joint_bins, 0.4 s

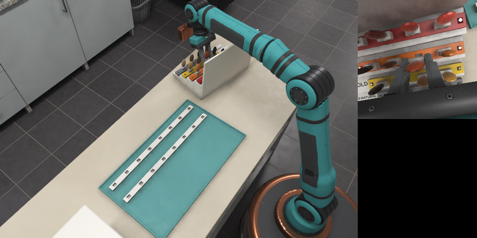R joints 4 21 73 0 105 -1, 795 -51 146, -34 2 -94, 5 100 0, 25. Base. Camera 150 753 1096, 42 -41 -81, -70 -72 0

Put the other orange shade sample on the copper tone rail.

128 127 135 128 122 128 40 128 128 128
